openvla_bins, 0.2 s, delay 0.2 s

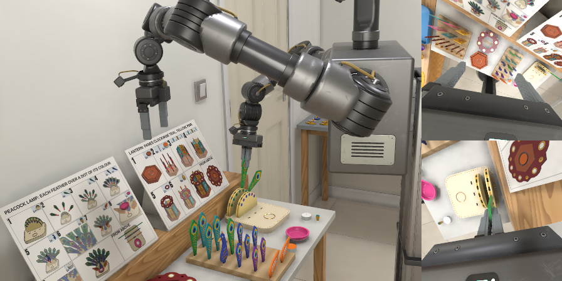R 137 94 1827, -9 99 9, -81 -12 58, 4. L -148 -32 1247, 6 95 29, 27 -30 92, 110. Base. Camera 1571, -6 -95 -29

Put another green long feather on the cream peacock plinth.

128 128 128 128 128 128 48 128 128 128 128 128 128 255 128 128 128
